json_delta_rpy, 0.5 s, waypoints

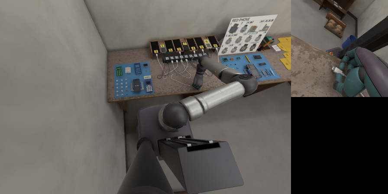R 343 -356 5, 0 0 -100, -99 17 0, 1, tips 18 35 106, 20 58 107, 7 44 63, -10 42 56, -22 41 51. Base. Camera -3 143 793, 36 -5 -93, -13 -99 0

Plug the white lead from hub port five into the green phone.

{"arm": {"position": {"x": 58.2, "y": 15.1, "z": 65.3}, "rotation": {"roll": 0.1, "pitch": -0.1, "yaw": 31.4}, "grip": 0.00, "thumb": {"thumb_x": 0.8, "thumb_y": 8.2, "thumb_z": -4.3}, "index": {"index_x": 0.8, "index_y": -8.0, "index_z": -4.2}, "middle": {"middle_x": 0.0, "middle_y": 0.4, "middle_z": -0.4}, "ring": {"ring_x": -0.1, "ring_y": 0.0, "ring_z": 0.0}, "little": {"little_x": 0.6, "little_y": -0.7, "little_z": 0.5}}, "base": {"forward": 0.2, "left": 0.0, "turn_left": 0.0}}
